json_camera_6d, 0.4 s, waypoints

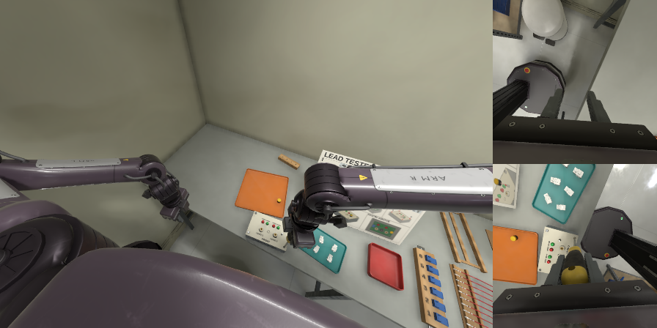R 149 229 526, 1 64 77, -2 77 -64, 33. L -260 205 676, 0 63 77, 23 -75 62, 42. Base. Head 20 50. Camera 755, 0 -64 -77
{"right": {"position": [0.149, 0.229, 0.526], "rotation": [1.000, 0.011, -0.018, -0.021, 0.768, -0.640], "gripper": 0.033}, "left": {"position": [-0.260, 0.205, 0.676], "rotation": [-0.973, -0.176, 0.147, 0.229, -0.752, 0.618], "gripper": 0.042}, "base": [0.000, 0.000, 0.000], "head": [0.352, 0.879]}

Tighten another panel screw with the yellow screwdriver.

{"right": {"position": [0.148, 0.230, 0.526], "rotation": [0.600, 0.612, -0.515, -0.800, 0.459, -0.388], "gripper": 0.000}, "left": {"position": [-0.260, 0.205, 0.675], "rotation": [-0.974, -0.170, 0.152, 0.228, -0.752, 0.619], "gripper": 0.042}, "base": [0.000, 0.000, 0.000], "head": [0.351, 0.879]}
